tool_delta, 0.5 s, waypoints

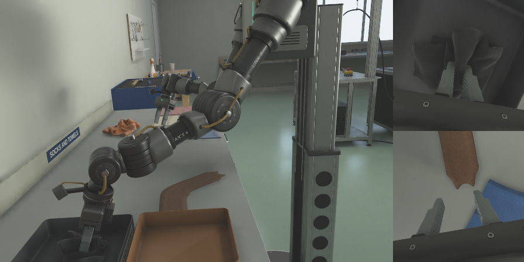R -202 387 1569, -31 91 -29, -68 0 74, 50. L -296 465 691, -34 94 -5, -16 0 99, 15. Base. Camera 1321, -1 27 96, 100 5 0

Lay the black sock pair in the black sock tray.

R500500500499500500500 L500493503500502500523
